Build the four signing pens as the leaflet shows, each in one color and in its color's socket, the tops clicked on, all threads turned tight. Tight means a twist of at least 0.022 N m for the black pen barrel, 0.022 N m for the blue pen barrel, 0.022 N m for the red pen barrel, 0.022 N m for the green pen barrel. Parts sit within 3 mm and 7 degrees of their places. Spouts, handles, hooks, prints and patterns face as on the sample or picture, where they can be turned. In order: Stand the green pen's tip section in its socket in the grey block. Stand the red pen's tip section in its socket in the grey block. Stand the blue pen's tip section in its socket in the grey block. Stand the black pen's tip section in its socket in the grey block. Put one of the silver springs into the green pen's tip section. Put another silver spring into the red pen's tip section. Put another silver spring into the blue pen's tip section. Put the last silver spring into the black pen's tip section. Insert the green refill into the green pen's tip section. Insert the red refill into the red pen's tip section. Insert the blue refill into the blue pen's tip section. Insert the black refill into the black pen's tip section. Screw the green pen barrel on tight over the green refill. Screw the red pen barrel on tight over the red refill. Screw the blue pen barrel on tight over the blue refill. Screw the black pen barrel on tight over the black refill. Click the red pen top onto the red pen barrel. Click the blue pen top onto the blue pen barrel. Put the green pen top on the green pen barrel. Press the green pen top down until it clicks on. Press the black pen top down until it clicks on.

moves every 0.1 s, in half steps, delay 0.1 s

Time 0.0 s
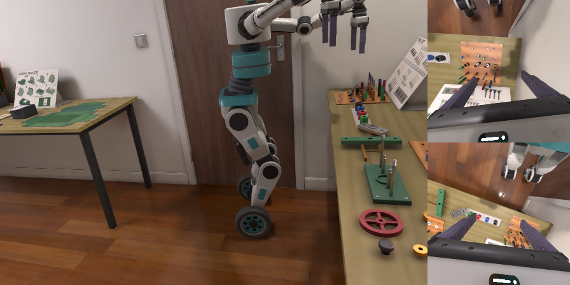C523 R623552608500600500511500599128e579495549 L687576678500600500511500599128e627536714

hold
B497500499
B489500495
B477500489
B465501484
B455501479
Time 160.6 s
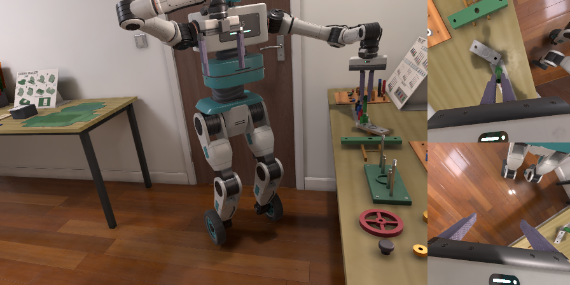C523 R503551527500600500591500541128e429495535 L643605556500600500413500550014e642548630

L500500500500530500500
L500500500500572500497
L500500500500600500497
L500500500500608500497
L500500500500610500506
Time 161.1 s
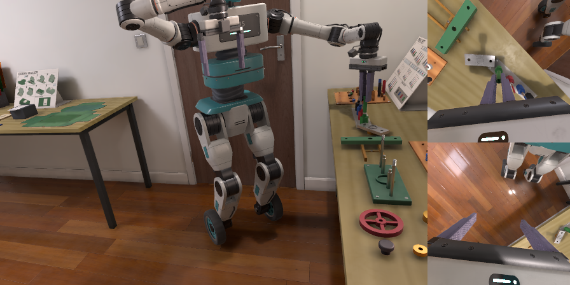C523 R503551527500600500591500541128e429495535 L643605556500600500454500589014e643547631

L502500500500610500500
L502500498500610500500e505488503
L502500498498608500500
L500500498498608500500
L500500500500610500500
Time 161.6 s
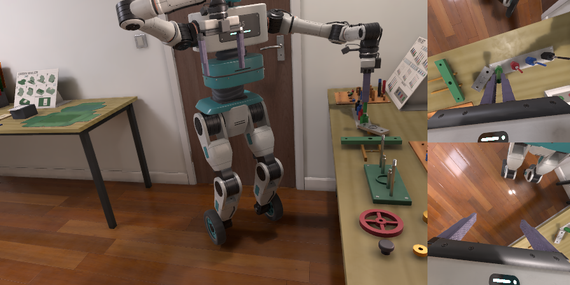C523 R503551527500600500591500541128e429495535 L643605556500600500552500585014e644544631

L500500498500610500500
L500500498498608500500e505486503
L500500498498608500500
L500500500498610500500
L500500500500610500500
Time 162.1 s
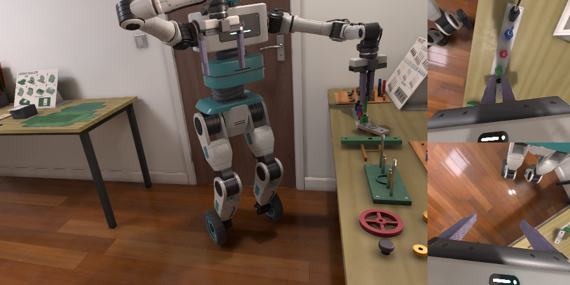C523 R503551527500600500591500541128e429495535 L643605556500600500599500488014e644541631

L500500500500610500500
L500500500500610500500
L500500500500608500500
L500500500500608500500
L500500500500610502500e504486499
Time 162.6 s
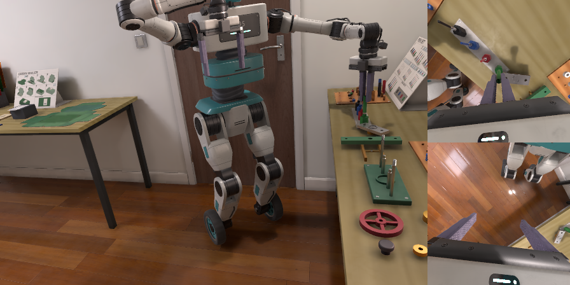C523 R503551527500600500591500541128e429495535 L643605556500600500541500409014e645540631

L500500500500610502500
L500500500498608500500
L500500500498608500500
L500500498500610500500
L500500498500610500500
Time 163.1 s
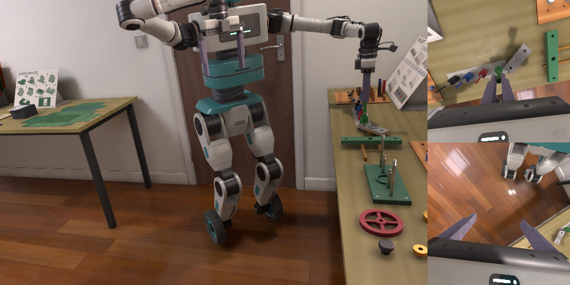C523 R503551527500600500591500541128e429495535 L643605556500600500451500413014e645538631

L500500498500610500500
L500500500498580502500
L500500500498536502500
hold
hold
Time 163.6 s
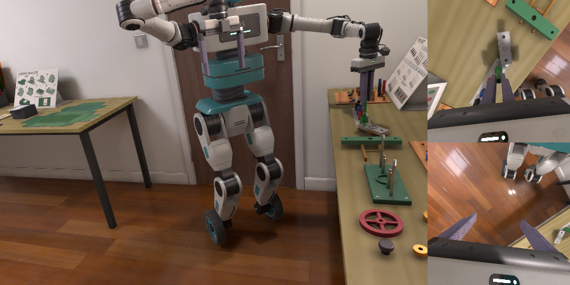C523 R503551527500600500591500541128e429495535 L643605556500600500407500463014e645538631

L500500498500500500510
L500500498500500500505
hold
L500500500
hold
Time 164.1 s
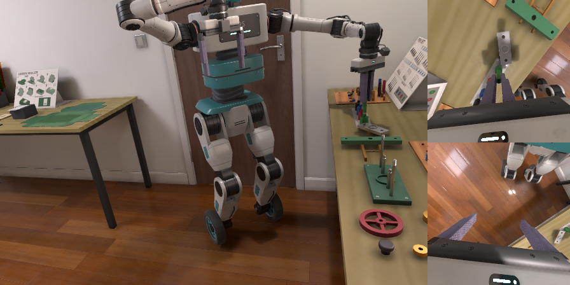C523 R503551527500600500591500541128e429495535 L643605556500600501407500463019e645538631

hold
L500500500500490500500
L500500500500450500500e501498504
L500500500500410500500
L500500500500394498500
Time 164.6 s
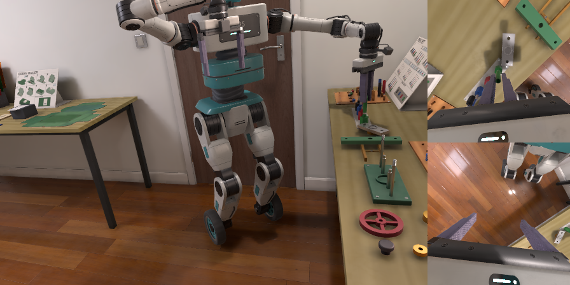C523 R503551527500600500591500541128e429495535 L643605556500600500420500440019e645538631

L500500500500390498500
L500500500500390500500e500502500
L500500500500390500500
L500500500500390500500
L500500500500392500500
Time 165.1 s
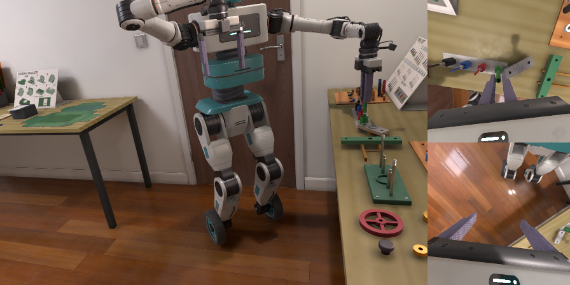C523 R503551527500600500591500541128e429495535 L643605556500600500520500402019e645539631

L500500500500392500500
L500500500500390500500
L500500500500390500500e500500498
L500500500502392500500
L500500500500392500500
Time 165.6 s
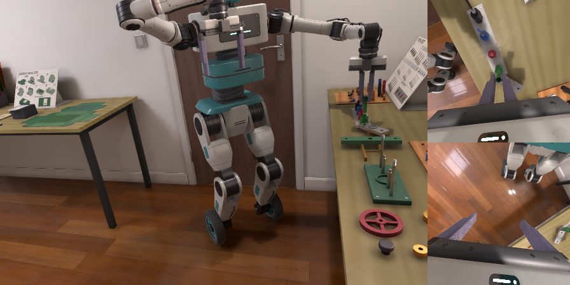C523 R503551527500600500591500541128e429495535 L643605556500600500594500467019e645541631

L500502500500390500500
L500500502500390500500
L500500500500390500500
L500500500500392500500e498506500
L500500500500392500500
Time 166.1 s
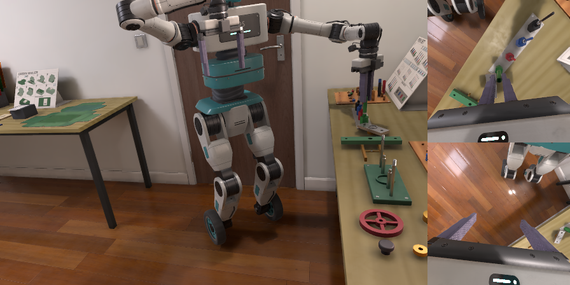C523 R503551527500600500591500541128e429495535 L643605556500600500577500564019e644543631

L500500500500390500500
L498500500500390500500
L500500500500390500500e498506498
L500500500500392500500
L500500500500392500500
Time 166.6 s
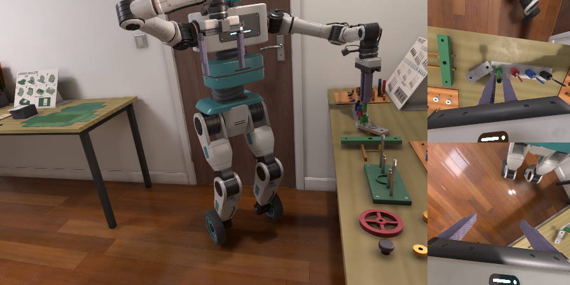C523 R503551527500600500591500541128e429495535 L643605556500600500484500599019e643546631

L500500500500390500500
L500500500500390500500e498506498
L500502500500402500500
L500500500500442500500
L500500500500480500500
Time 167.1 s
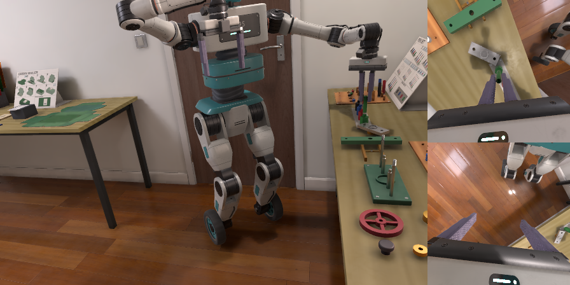C523 R503552527500600500591500541128e429495535 L643605556500600500414500551019e642548630

hold
hold
L500500500500500500492
hold
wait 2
L500500500500512500500
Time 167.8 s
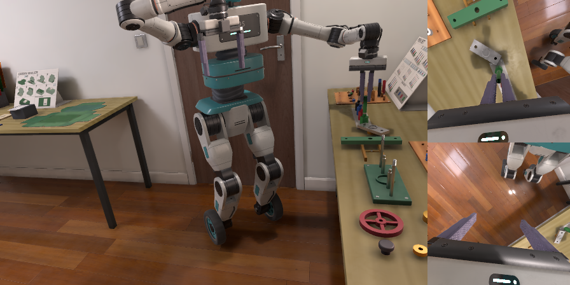C523 R503551527500600500591500541128e429495535 L643605556500600500413500550014e642548630

L500500500500552500500
L500500500500590500500
L500500500500606500500
L500500498500608500500
L500500498500608500500e507482503
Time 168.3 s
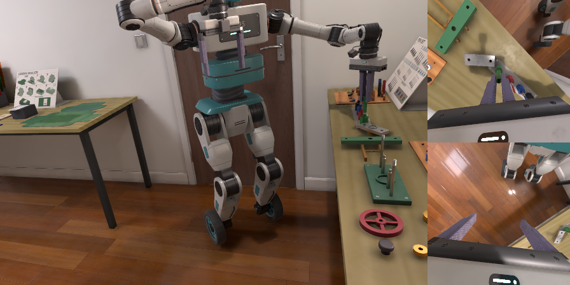C523 R503551527500600500591500541128e429495535 L643605556500600500463500593014e643546631

L500500500498610500500
L500500500498610502500
L500500498500610500500
L500500498500608500500
L500500498500608500500
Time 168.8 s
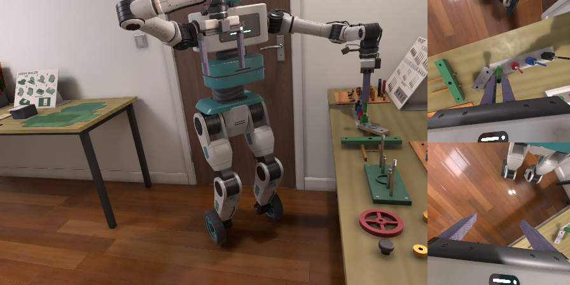C523 R503551527500600500591500541128e429495535 L643606556500600500561500579014e644543631

L500500498498610500500
L500500498498610500500
L500500498500610500500
L500500498500610500500e504486501
L500500498498608502500
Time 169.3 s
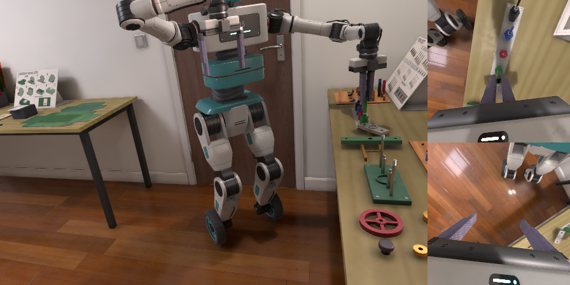C523 R503551527500600500591500541128e429495535 L643606556500600501599500488014e644541631

L500500500498608502500
L500500500498610500500
L500500500498610500500
L500500500500610500500
L500500500500600500500
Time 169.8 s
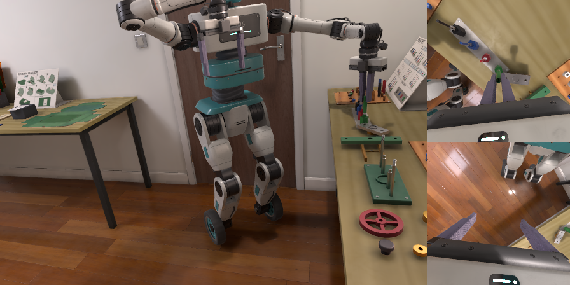C523 R503551527500600500591500541128e429495535 L643606556500600500550500413014e645540631

L502500500500560498500
L502500500500520498505
hold
hold
hold
hold
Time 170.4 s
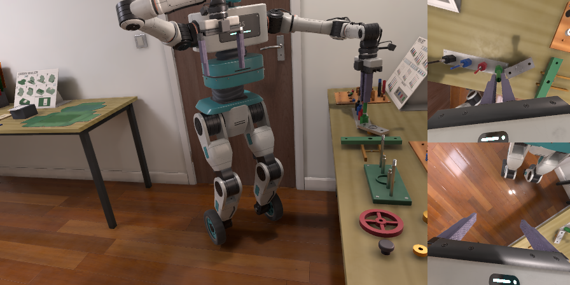C523 R503551527500600500591500541128e429495535 L643606556500600500505500400014e645540631

L502500500500500500510
hold
hold
hold
hold
hold
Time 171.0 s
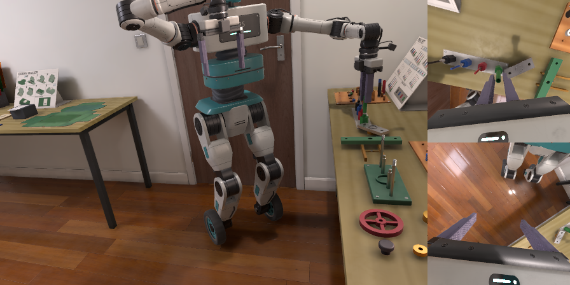C523 R503551527500600500591500541128e429495535 L643606556500600500505500400024e645540631

hold
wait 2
L500498500
L500484500
L500464500
L500438502500496500500e506470499
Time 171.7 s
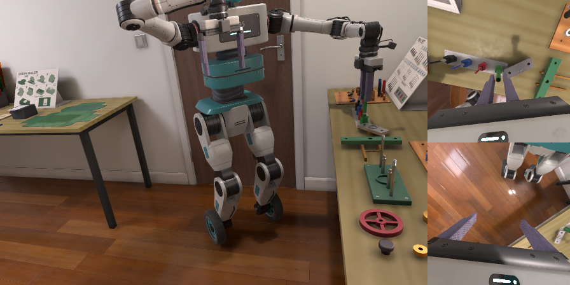C523 R503551527500600500591500541128e429495535 L643602556500600500505500400024e645538631

L505420507500490500500
L522430531500478500500
L538452554500468500500
L552476570500464500500
L554492573500462502500
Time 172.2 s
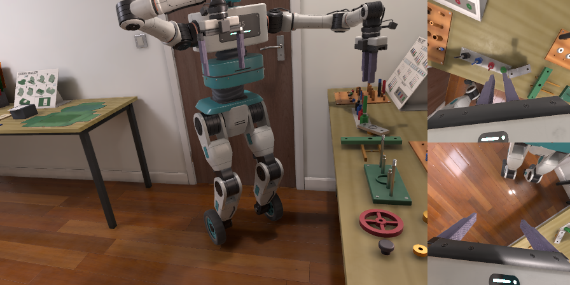C523 R503552527500600500591500541128e429495535 L649587564500600500524499403024e648532637

L555502575500462502500
L556506573502462500500
L556508573502464500500
L555508575500464500500
L555508575500462500500
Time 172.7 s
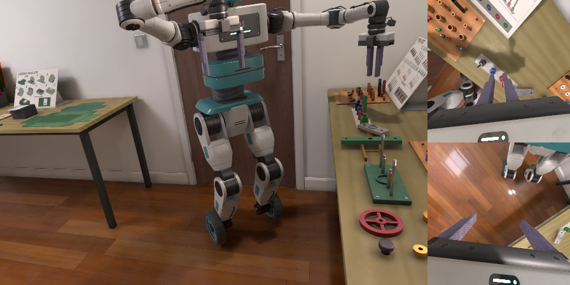C523 R503552527500600500591500541128e429495535 L664588585500600500556500417024e649529656

L554508573500462500500
L556510573500464500500
L557510575502464500500
L555508575502464500500
L554508573500464500500
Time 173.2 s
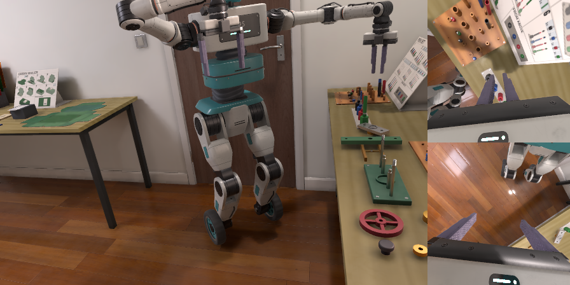C523 R503551527500600500591500541128e429495535 L681590608500600500584500445024e645523674

L554510573500462500500
L554512573500462500500
L556514573500464498500
L554516573502464500500
L554518573502462500500
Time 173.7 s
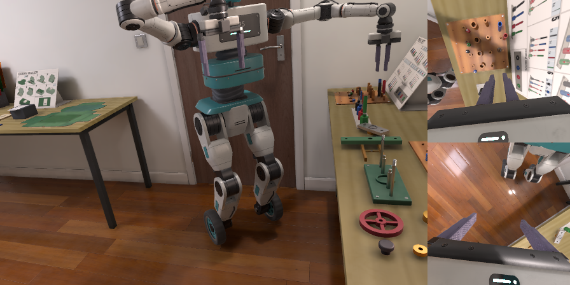C523 R503551527500600500591500541128e429495535 L696594628499600500597500478024e643519681

L554522571500462500500
L552528572500464498500
L549536566502464498500
L541546556502466500500
L532552539500470500500
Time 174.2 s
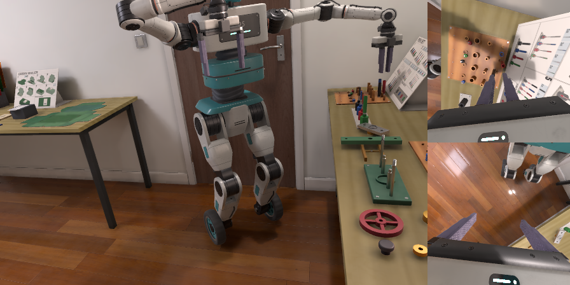C523 R503551527500600500591500541128e429495535 L709603647499600500599501513024e643521680

L518544521500480498500
L505528507502490498500
L500514502
hold
hold
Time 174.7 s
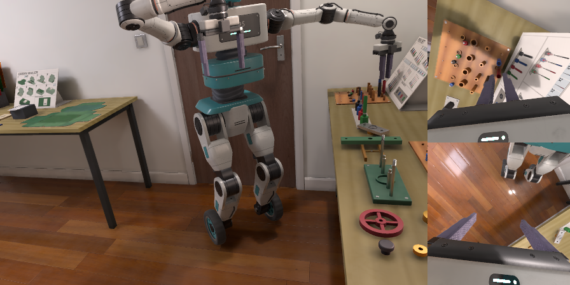C523 R503551527500600500591500541128e429495535 L711610650500600500597500522024e644523677

hold
L500506498
L500516498
L500528500
L500536500
L500530500
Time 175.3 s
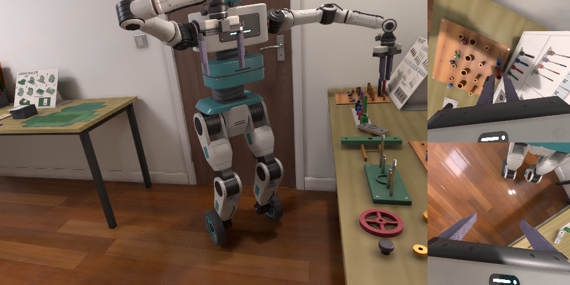C523 R503551527500600500591500541128e429495535 L711613650500600500597500522024e645524676

L500520500
hold
L500502500
hold
hold
hold
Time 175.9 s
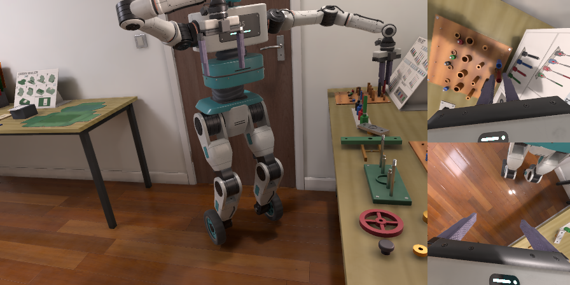C523 R503551527500600500591500541128e429495535 L711618650500600500597500522024e645526675

L500500500500500500476
hold
hold
hold
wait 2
L500486500
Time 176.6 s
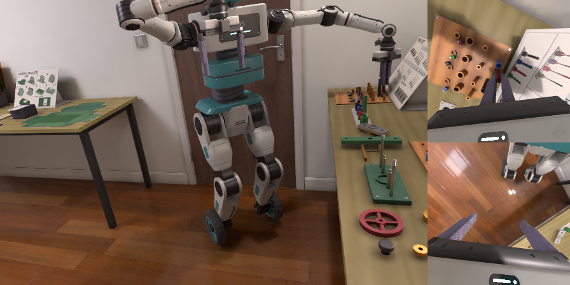C523 R503551527500600500591500541128e429495535 L711618650500600500597500522013e645526675

L500466498500498500500
L497438494500496500500
L490416490500494500500
L482406481500492500500
L474408470500492502500
